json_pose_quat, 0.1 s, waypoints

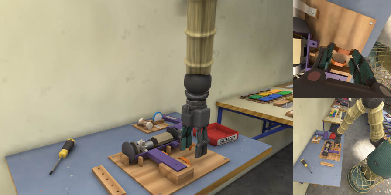R 468 -465 55, 0 -1 -100, -88 47 0, 53. Base. Camera 344 240 411, 38 -89 -25, -92 -39 1
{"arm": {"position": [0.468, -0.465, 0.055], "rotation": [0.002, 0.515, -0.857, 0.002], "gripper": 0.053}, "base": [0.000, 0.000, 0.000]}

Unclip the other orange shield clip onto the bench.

{"arm": {"position": [0.467, -0.466, 0.033], "rotation": [0.003, 0.517, -0.856, 0.002], "gripper": 0.044}, "base": [0.000, 0.000, -0.001]}
